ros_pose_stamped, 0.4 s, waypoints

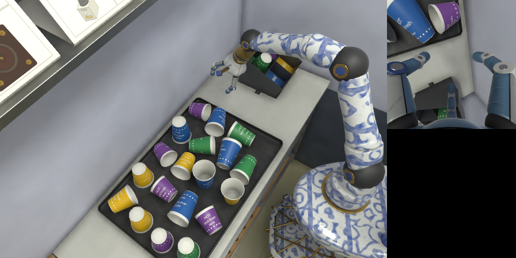R 527 -373 177, 36 -14 -92, 30 -92 25, 92, tips 0 -55 146, 47 27 146, -47 27 146. Base. Camera 439 492 1111, 16 -54 -83, -98 -17 -7
pose: {position: {x: 0.5272, y: -0.3733, z: 0.1772}, orientation: {x: 0.966, y: 0.170, z: 0.166, w: 0.100}}
gripper: {position: 0.0921}
thumb: {thumb_x: 0.0000, thumb_y: -0.0546, thumb_z: 0.1463}
index: {index_x: 0.0466, index_y: 0.0268, index_z: 0.1464}
middle: {middle_x: -0.0466, middle_y: 0.0270, middle_z: 0.1459}
base: {forward: 0.0000, left: 0.0000, turn_left: 0.000}

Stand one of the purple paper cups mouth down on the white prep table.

pose: {position: {x: 0.6171, y: -0.3011, z: 0.1213}, orientation: {x: 0.973, y: 0.113, z: 0.182, w: 0.087}}
gripper: {position: 0.0927}
thumb: {thumb_x: 0.0000, thumb_y: -0.0549, thumb_z: 0.1463}
index: {index_x: 0.0470, index_y: 0.0270, index_z: 0.1464}
middle: {middle_x: -0.0469, middle_y: 0.0271, middle_z: 0.1459}
